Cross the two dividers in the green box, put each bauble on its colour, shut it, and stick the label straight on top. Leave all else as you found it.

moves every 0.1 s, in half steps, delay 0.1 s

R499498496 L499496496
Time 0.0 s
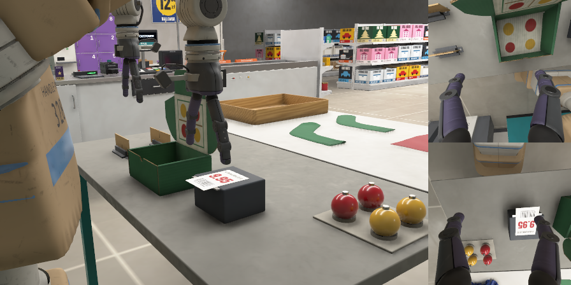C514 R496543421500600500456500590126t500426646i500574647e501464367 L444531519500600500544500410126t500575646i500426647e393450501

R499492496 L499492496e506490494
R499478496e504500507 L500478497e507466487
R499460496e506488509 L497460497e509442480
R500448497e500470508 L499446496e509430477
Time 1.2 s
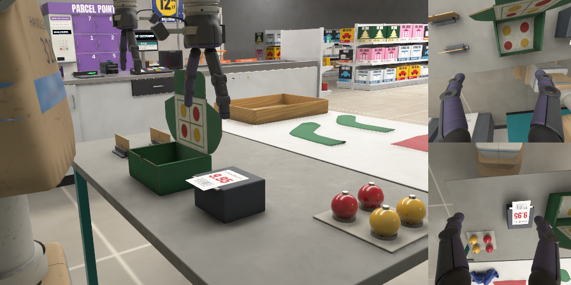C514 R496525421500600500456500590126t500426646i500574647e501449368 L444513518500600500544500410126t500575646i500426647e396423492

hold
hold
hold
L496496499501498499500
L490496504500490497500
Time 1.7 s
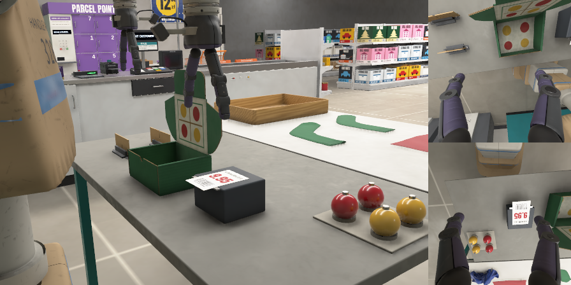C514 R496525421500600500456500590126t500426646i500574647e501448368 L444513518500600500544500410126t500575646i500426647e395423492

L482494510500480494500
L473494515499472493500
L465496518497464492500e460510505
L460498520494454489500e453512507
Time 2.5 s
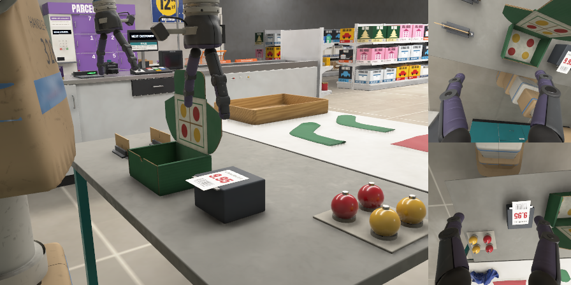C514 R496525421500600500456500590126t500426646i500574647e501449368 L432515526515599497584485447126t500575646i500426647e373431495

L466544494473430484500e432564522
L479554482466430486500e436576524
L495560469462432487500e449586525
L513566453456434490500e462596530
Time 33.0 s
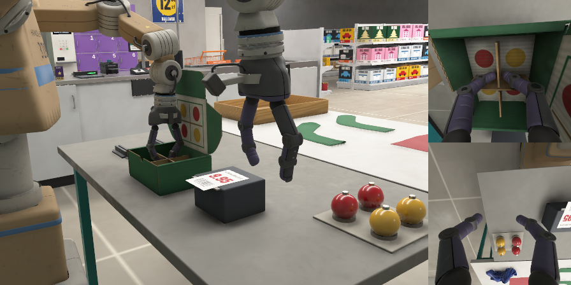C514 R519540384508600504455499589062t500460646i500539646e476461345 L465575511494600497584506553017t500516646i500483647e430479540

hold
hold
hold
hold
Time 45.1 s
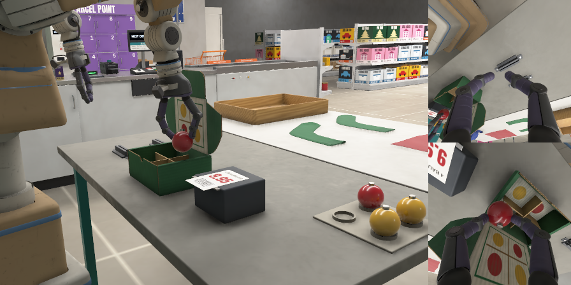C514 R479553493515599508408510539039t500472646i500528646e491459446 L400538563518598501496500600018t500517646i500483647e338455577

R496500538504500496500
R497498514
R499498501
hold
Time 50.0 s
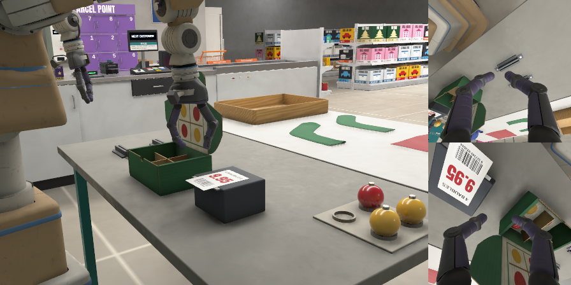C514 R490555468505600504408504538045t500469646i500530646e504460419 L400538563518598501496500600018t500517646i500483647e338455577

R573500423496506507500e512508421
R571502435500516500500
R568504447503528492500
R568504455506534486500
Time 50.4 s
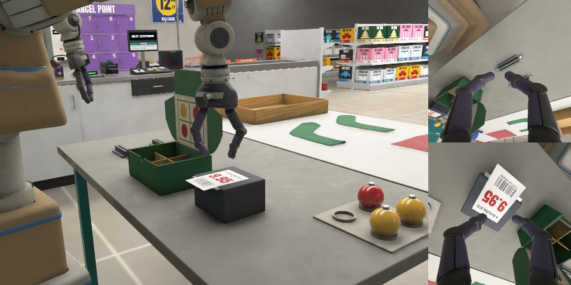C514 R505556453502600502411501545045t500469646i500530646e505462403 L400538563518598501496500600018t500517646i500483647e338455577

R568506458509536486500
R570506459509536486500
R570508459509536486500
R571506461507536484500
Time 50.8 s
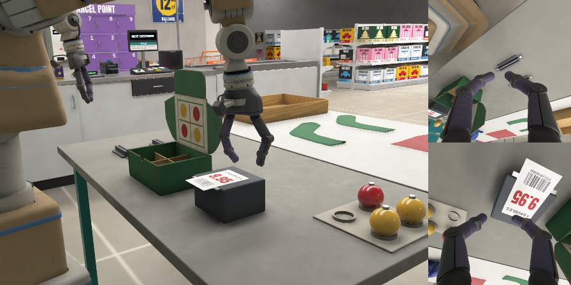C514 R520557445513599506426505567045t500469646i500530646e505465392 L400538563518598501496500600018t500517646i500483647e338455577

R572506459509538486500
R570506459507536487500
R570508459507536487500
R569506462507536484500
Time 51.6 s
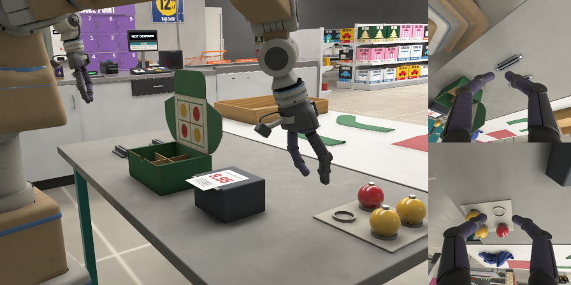C514 R553562428534594504474505596045t500469646i500530646e504472383 L400538563518598501496500600018t500517646i500483647e338455577

R567506462507536484500
R564504465507534487500
R557504469507530487500
R541502476504522490500
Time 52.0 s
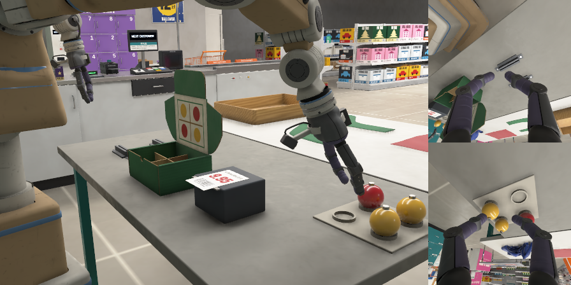C514 R566563421542591500496502600045t500469646i500530646e504475384 L400538563517598501496500600018t500517646i500483647e338455577

R523500486503514494500
R509496494
R501496499
hold
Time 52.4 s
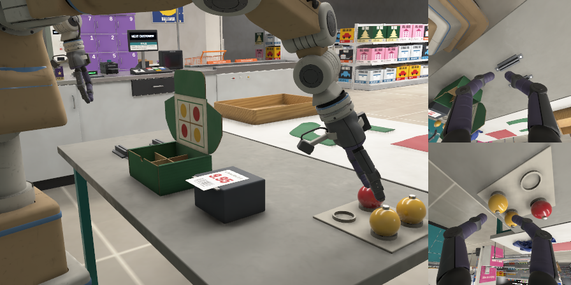C514 R571564418545589498504500600045t500469646i500530646e505476385 L400538563517598501496500600018t500517646i500483647e338455577

hold
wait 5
R497494503
R496494504
hold
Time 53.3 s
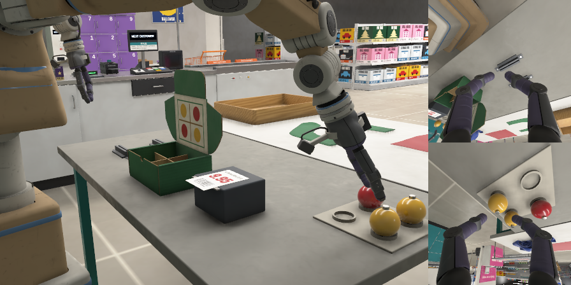C514 R570563419545589498504500600045t500469646i500530646e505476385 L400538563517598501496500600018t500517646i500483647e338455577

hold
R497496500501500499500
R497498500t500496500i500504500
R500510494t500492500i500509500
R504526490
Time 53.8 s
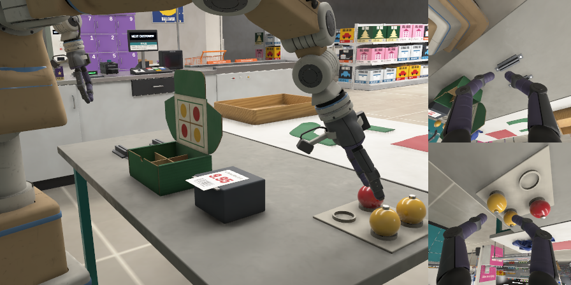C514 R570564419545589498504500600049t500467646i500532646e505476385 L400538563517598501496500600018t500517646i500483647e338455577

R509538489
R514544492
R514540494
R514530497
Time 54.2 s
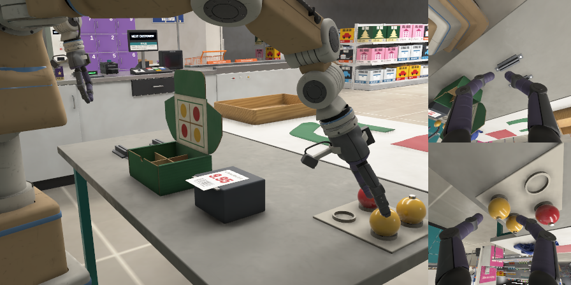C514 R573572417545589498504500600061t500461646i500539646e506481388 L400538563517598501496500600018t500517646i500483647e338455577

R507516499
hold
hold
hold
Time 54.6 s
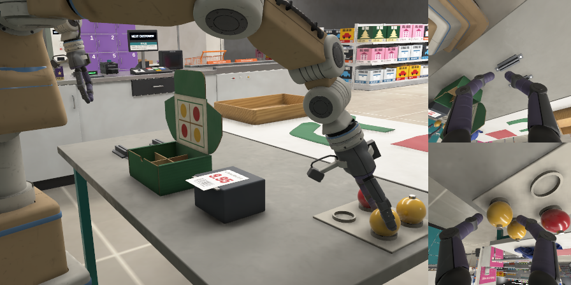C514 R575576417545589498504500600061t500461646i500539646e506483390 L400538563517598501496500600018t500517646i500483647e338455577

Rt500505500i500495500
hold
Rt500505500
Rt500505500i500495500
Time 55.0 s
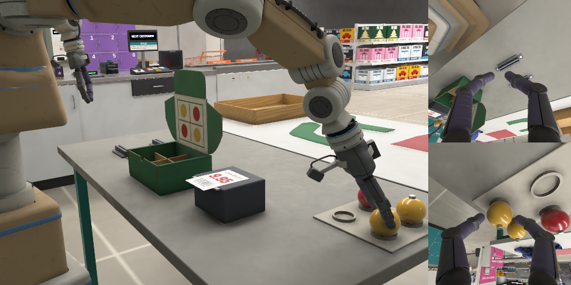C514 R575576417545589498504500600053t500465646i500535646e506483390 L400538563517598501496500600018t500517646i500483647e338455577

Rt500505500i500495500
Rt500505500i500495500
Rt500505500i500495500
Rt500505500i500495500
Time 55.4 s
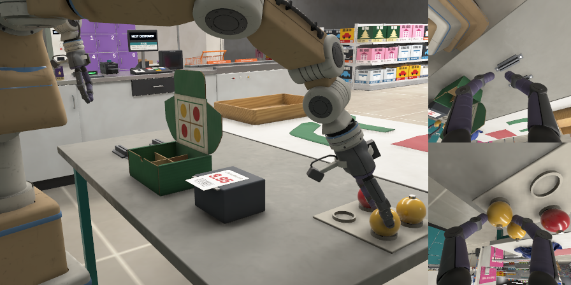C514 R575576417545589498504500600041t500472646i500530646e506483390 L400538563517598501496500600018t500517646i500483647e338455577

Rt500502500i500495500
Rt500503499i500496499
Rt500506498i500491498
Rt500507498i500491498
Rt500508498i500490497
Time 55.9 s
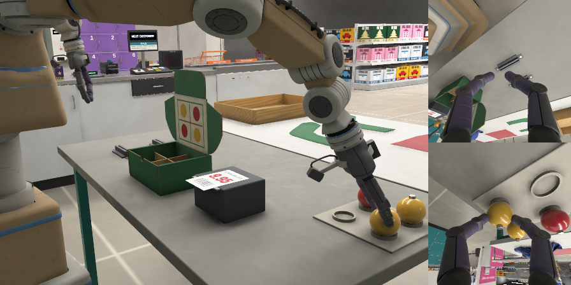C514 R575576417545589498504500600038t500473646i500528646e506483390 L400538563517598501496500600018t500517646i500483647e338455577

Ri500490498
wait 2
R497478500
R497458500
R489436503
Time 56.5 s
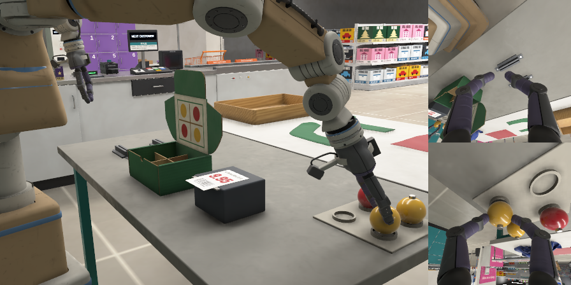C514 R575572417545589498504500600038t500473646i500528647e506481389 L400538563517598501496500600018t500517646i500483647e338455577

R476428510499500501500
R450440524500500508500
R426460539500500514500
R408474549500500520500
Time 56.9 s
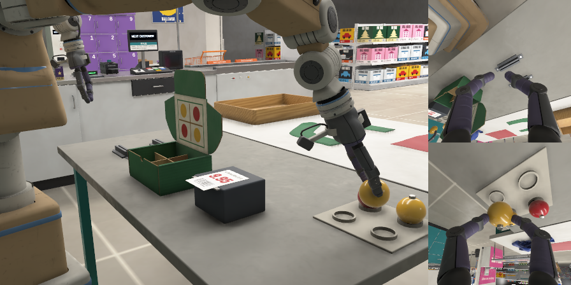C514 R566561422541591499504500600038t500473646i500528647e505475385 L400538563517598501496500600018t500517646i500483647e338455577

R398480553500500520500
R395482553500500520500
R398482553500500520500e506484528
R396482555501500521500e507478541
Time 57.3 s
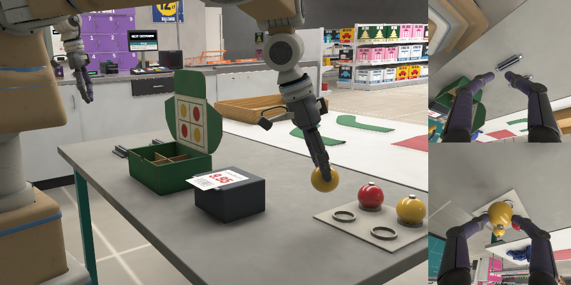C514 R546558432529596499504500600038t500473646i500528647e505472387 L400538563517598501496500600018t500517646i500483647e339455577

R395484553500500520500e505472542
R395484553500500520500e504468547
R395484553501500521500e503470551
R396484555501502521500e500464554
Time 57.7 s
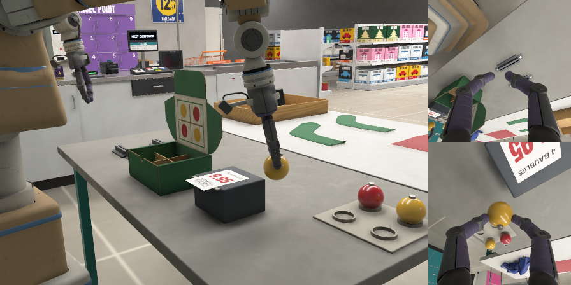C514 R525555443517599499504500600038t500473646i500528647e506466395 L400538563517598501496500600018t500517646i500483647e339455577

R396486555500502523500e498468561
R402486557498500521500e498480564
R404488565500500520500e498490566
R409492570503500511500e495496572
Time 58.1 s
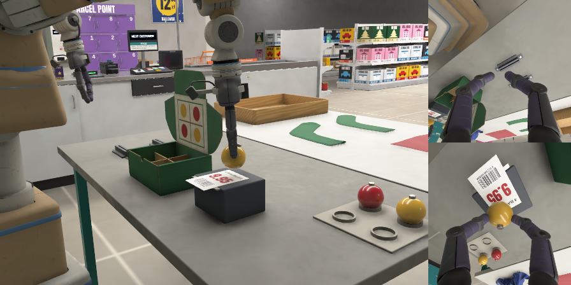C514 R505552456504600499504501600038t500473646i500528647e505461407 L400538563517598501496500600018t500517646i500483647e339455577

R416494575506500503500e490494578
R419496580506500497500
R423498584506500494500
R427498589504500493500
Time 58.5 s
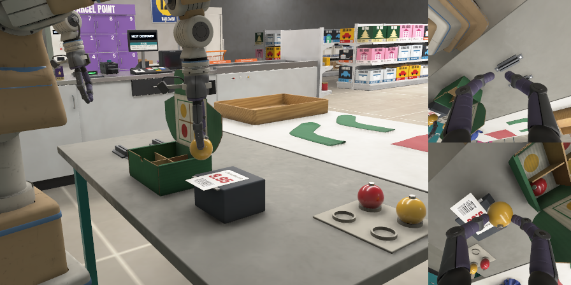C514 R488552472505600502504498600038t500473646i500528647e502460425 L400538563517598501496500600018t500517646i500483647e339455577

R429498590506500494500e453492606
R433500592506500494500e443480599
R442500592507498493500
R449500596506498492500
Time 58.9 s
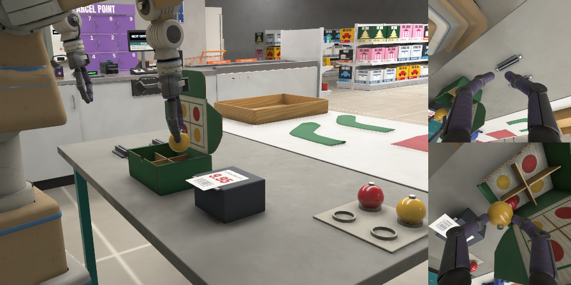C514 R475552492510599505504494600038t500473646i500528647e491458446 L400538563517598501496500600018t500517646i500483647e339455577

R457500599507500493500
R467502597507500493500
R474502588507500493500
R483500565
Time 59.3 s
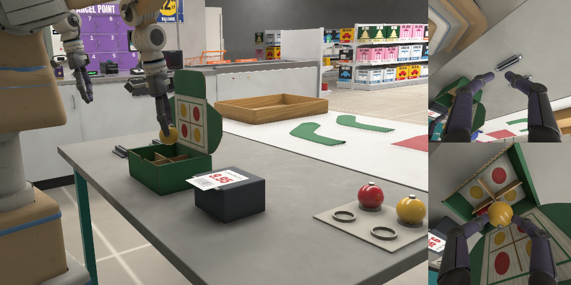C514 R467553512515599508504491600038t500473646i500528647e476461461 L400538563518598501496500600018t500517646i500483647e339455577

R491498540504500496500
R499498516t500506499i500489497
hold
hold
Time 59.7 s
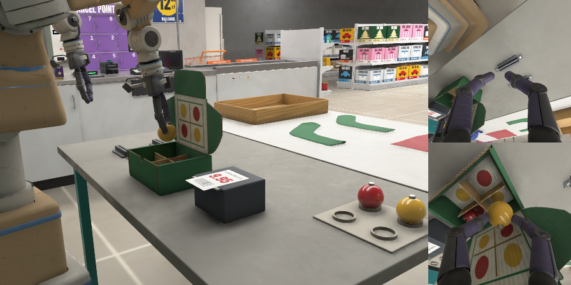C514 R466553518516598510503490599038t500473646i500528646e472462465 L400538563518598501496500600018t500517646i500483647e339455577

hold
hold
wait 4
R500498494
R501498493
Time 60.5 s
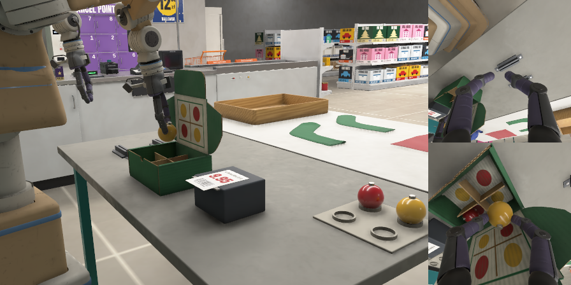C514 R466553518516598510503489599038t500473646i500528646e472462465 L400538563518598501496500600018t500517646i500483647e339455577

hold
hold
hold
R507508501
R516522504
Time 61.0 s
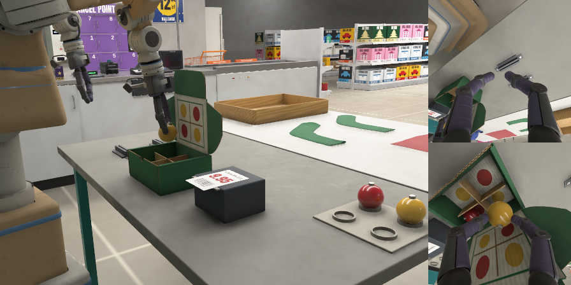C514 R466553518516598510503489599038t500473646i500528646e473463465 L400538563518598501496500600018t500517646i500483647e339455577

R520540509e491526511
R520552509
R513564504500498500500
R504566499
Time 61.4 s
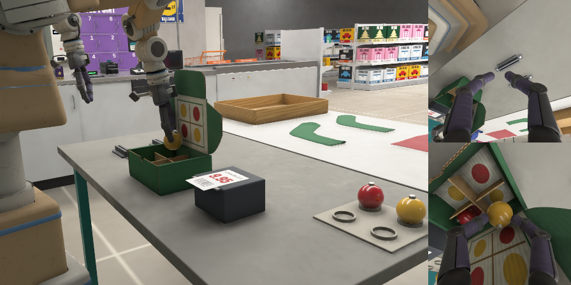C514 R470563520516598510503490599038t500473646i500528646e471470467 L400538563518598501496500600018t500517646i500483647e339455577

R500558497
R499546496
R497530497
R500518497
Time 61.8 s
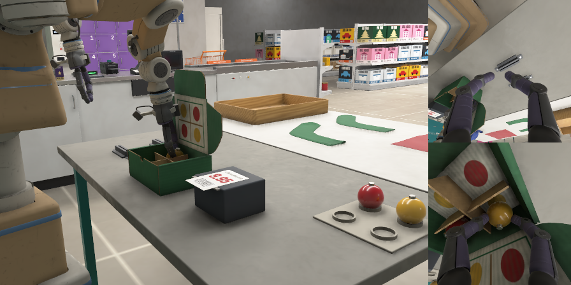C514 R471575520516598509503490599038t500473646i500528646e470478468 L400538563518598501496500600018t500517646i500483647e339455577

hold
R499502496
R499502496
hold
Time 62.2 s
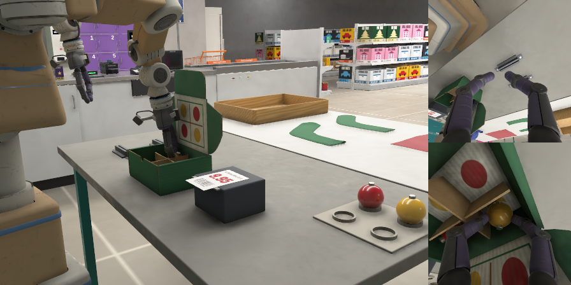C514 R471576520516598510503490599038t500473646i500528646e470478468 L400538563518598501496500600018t500517646i500483647e339455577

Rt500505499i500493499
Rt500502500i500497500
Rt500499500i500501500
Rt500497500i500502500
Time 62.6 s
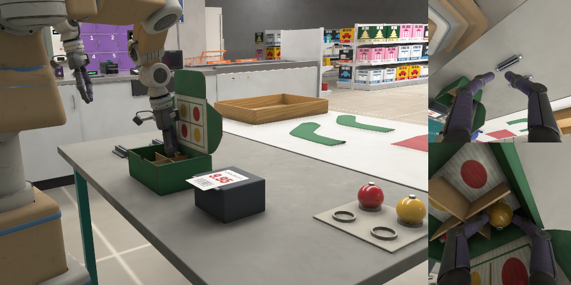C514 R471576520516598510503490599040t500472646i500529646e470478468 L400538563518598501496500600018t500517646i500483647e339455577

hold
hold
hold
hold
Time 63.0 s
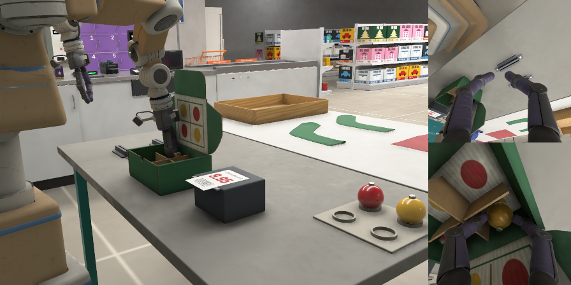C514 R471576520516598510503489599044t500470646i500530646e470479468 L400538563518598501496500600018t500517646i500483647e339455577

R499480496i500501500
R499458496
R501428496t500499500i500499500
R501410490i500499500
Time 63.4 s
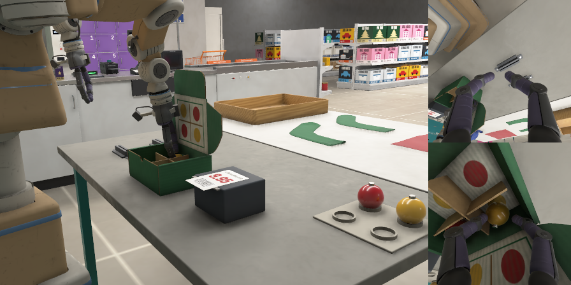C514 R471569520516598510503489599044t500470646i500530646e472474467 L400538563518598501496500600018t500517646i500483647e339455577

R507416468499500501500
R513440442499500504500
R519466417496500507500i500500501
R525482394494500508500
